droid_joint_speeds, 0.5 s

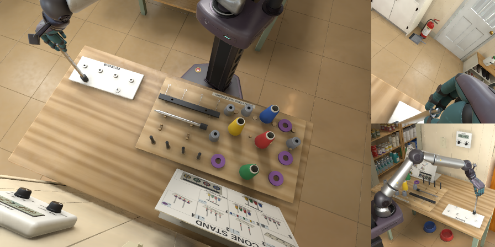R joints 7 48 -25 62 -12 50 58, 659 -303 238, -1 1 -100, 29 -96 -1, 5, tips 13 36 124, 22 58 125, 4 55 124, -13 51 122, -27 54 109. Torso joints 755. Base. Camera 764 361 871, -27 -20 -94, -65 76 2

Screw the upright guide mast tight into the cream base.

[0.01, 0.19, -0.10, -0.34, 0.08, 0.46, 0.39, 0.90, -0.003, -0.024, 0.006, 0.002, 0.017, 0.004, -0.001, 0.010, 0.001, 0.000, 0.006, 0.000, 0.000, 0.006, 0.000, 0.000, 0.000, 0.000, 0.000]
